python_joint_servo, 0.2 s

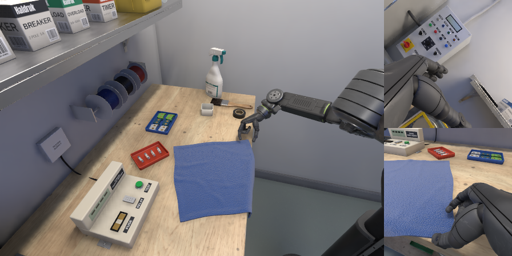R joints -56 6 76 88 109 -73 -36, 8 -532 929, 43 46 -78, 73 -68 0, 26, tips 13 12 105, 13 65 105, 5 36 63, -8 34 55, -18 33 50. L joints 38 47 -29 112 88 -18 70, 556 111 1307, 8 -98 17, -99 -9 -6, 81, tips 13 10 103, 18 -89 104, 3 -89 105, -11 -90 102, -24 -88 86. Torso joints 841. Camera 505 -96 1501, -37 -68 -63, -87 49 -2
right.servo_j([-0.972, 0.103, 1.321, 1.528, 1.896, -1.271, -0.624])
right.gripper.move(0.026)
right.move_thumb(0.013, 0.012, 0.105)
right.move_index(0.013, 0.065, 0.105)
right.move_middle(0.005, 0.036, 0.063)
right.move_ring(-0.008, 0.034, 0.055)
right.move_little(-0.018, 0.033, 0.050)
left.servo_j([0.657, 0.816, -0.502, 1.953, 1.544, -0.306, 1.221])
left.gripper.move(0.081)
left.move_thumb(0.013, 0.010, 0.103)
left.move_index(0.018, -0.089, 0.104)
left.move_middle(0.003, -0.089, 0.105)
left.move_ring(-0.011, -0.090, 0.102)
left.move_little(-0.024, -0.088, 0.086)
torso.move(0.841)

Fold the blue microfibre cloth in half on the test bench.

right.servo_j([-0.951, 0.103, 1.296, 1.511, 1.882, -1.277, -0.664])
right.gripper.move(0.024)
right.move_thumb(0.013, 0.015, 0.105)
right.move_index(0.013, 0.063, 0.105)
right.move_middle(0.005, 0.036, 0.062)
right.move_ring(-0.008, 0.034, 0.056)
